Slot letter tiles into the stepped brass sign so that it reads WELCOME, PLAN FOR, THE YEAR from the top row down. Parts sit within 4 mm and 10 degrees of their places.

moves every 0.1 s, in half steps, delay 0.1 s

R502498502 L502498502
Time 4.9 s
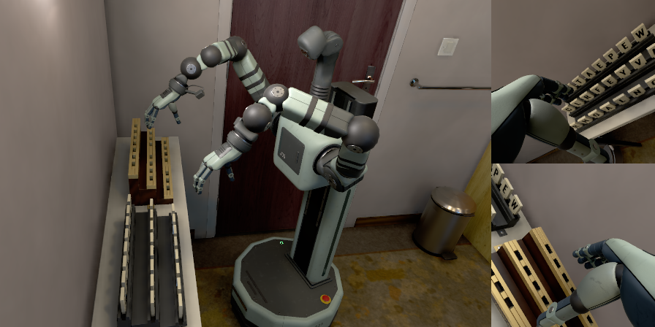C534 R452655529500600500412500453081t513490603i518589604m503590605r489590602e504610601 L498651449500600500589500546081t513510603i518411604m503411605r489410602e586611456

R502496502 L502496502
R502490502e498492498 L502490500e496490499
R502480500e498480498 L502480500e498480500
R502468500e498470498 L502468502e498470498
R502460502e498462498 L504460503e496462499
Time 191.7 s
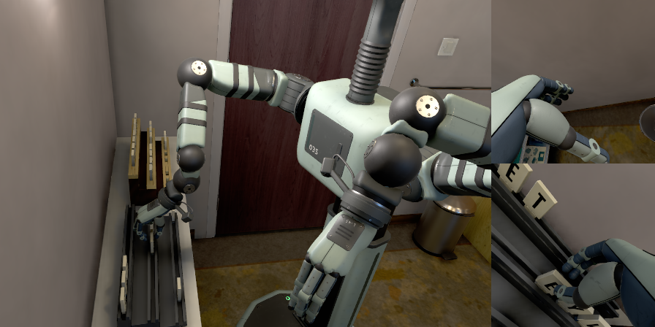C534 R458696439500600500402500480016t513526604i520554605m505555605r492534555e480596488 L539610338500600500567500575081t513510603i518411604m503411605r489410602e621566358

R502512502t500502501i500496501m500496501r500500501
R502506502t500501501i500497501
Rt500503500i500495500m500495500
Rt500505500i500493500m500494500
R502496502i500494500m500494500
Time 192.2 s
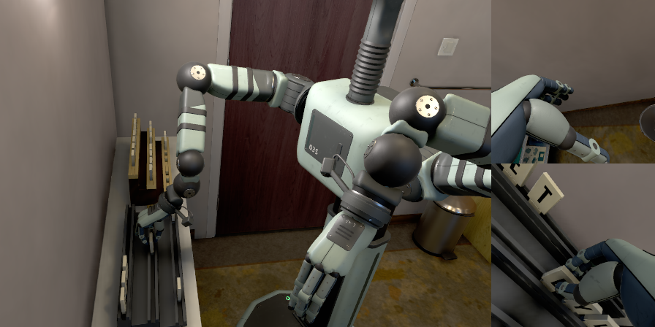C534 R458698439500600500402500480006t513530605i520548606m505549606r492534556e480597487 L539610338500600500567500575081t513510603i518411604m503411605r489410602e621566358

R502482502t500499500m500497500
R502462502t500505498i499497498m500499498r500500499
R501434506t501511496i499496497m500497497r500500498
R500414514t501514495i499496498m500496498r500500497
R500414532i499495498m500496498
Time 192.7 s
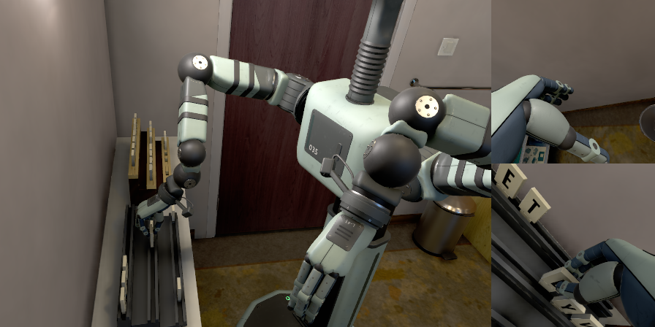C534 R458686440500600500402500480004t513530604i520546605m506548605r492534554e481588491 L539610338500600500567500575081t513510603i518411604m503411605r489410602e621566358

R501430553m499495498r500500498e503456567
R498462578t501510497r500500498
R497492598r500500498
R496508610
R497512615r500500498
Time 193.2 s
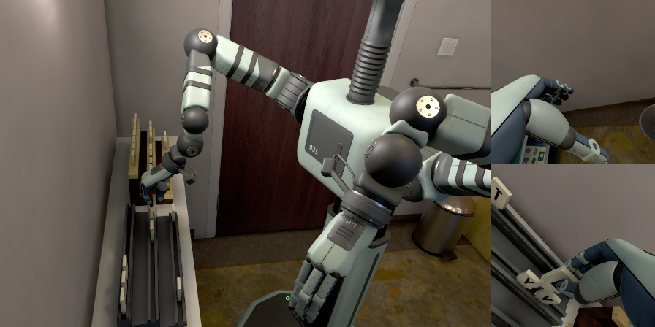C534 R457677461500600500402500480004t513531604i520547605m505547605r492534551e482582514 L539610338500600500567500575081t513510603i518411604m503411605r489410602e621566358

R499514615e519530634
R499514613500500502500
R497514615t502511496r500501498
R496512610
R496512592500502500500
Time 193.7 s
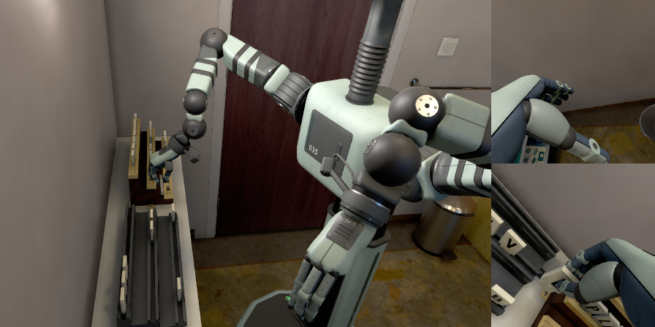C534 R456681491499600500402499481003t513531604i520547605m505547605r492535548e493594552 L539609338500600500567500575081t513510603i518411604m503411605r489410602e621566359

R497510572
R496508560500500502500i498494498r500501499
R496508564498498502500e600658566
R493512588e615650545
R491516614e611608527
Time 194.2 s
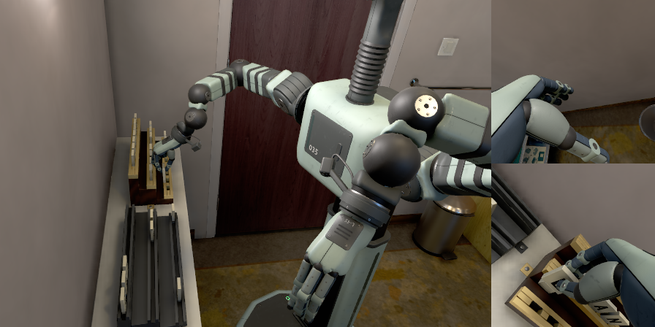C534 R454683510498600498402498481003t513531604i519547606m505547605r492536547e518628571 L539610338500600500567500575081t513510603i518411604m503411605r489410602e620566358

R487514615502502502500e593570514
R483514613e570542507
R481512611500500502500e554524505
R480514608e538512505
R478512610e522502505
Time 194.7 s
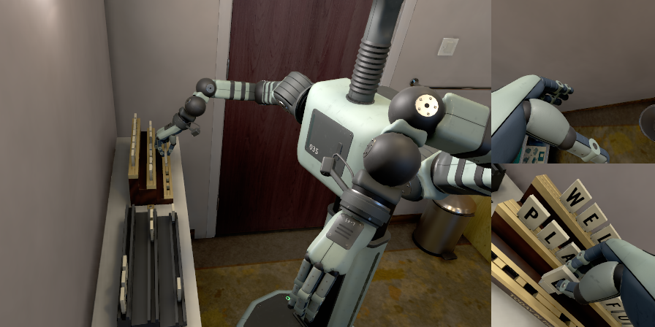C534 R449687540497600498402497482003t513531604i519547606m505547605r492536547e536639573 L539610338500600500567500575081t513510603i518411604m503411605r489410602e620566358

R478514608e510498503
R481516602
R485518585
R490518559
R494514533
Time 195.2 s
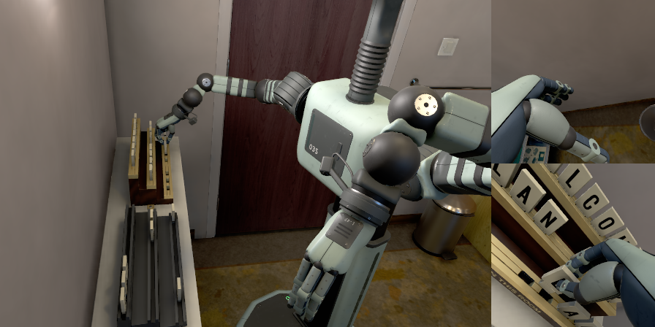C534 R444692564497600498402497481003t513531604i519547606m505547605r492536547e536638574 L539609338500600500567500575081t513510603i518411604m503411605r489410602e620566358

hold
R502498502
Rt500510497
hold
hold
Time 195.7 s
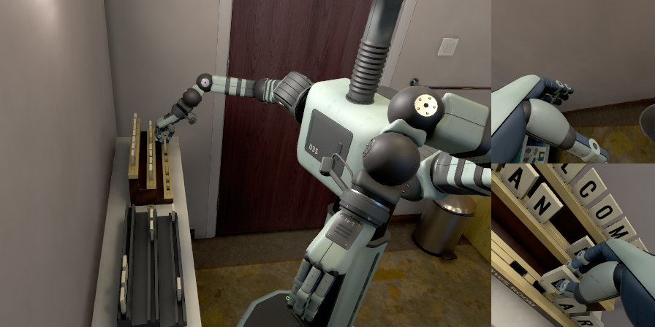C534 R444693566497600499402497481004t512531604i519547606m505547605r492536547e536637574 L539610338500600500567500575081t513510603i518411604m503411605r489410602e620566358

hold
R504498497
hold
hold
hold
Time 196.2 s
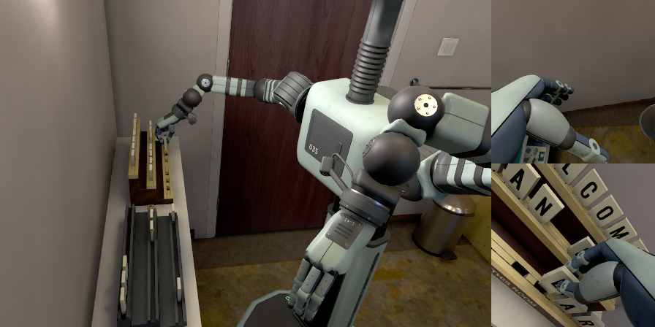C534 R444693565497600499402497481004t512531604i519547606m505547605r492536547e536637574 L539609338500600500567500575081t513510603i518411604m503411605r489410602e620566358

R502504500500500502500
R502510500
R504514501
R502512500
R502514500
R502516498
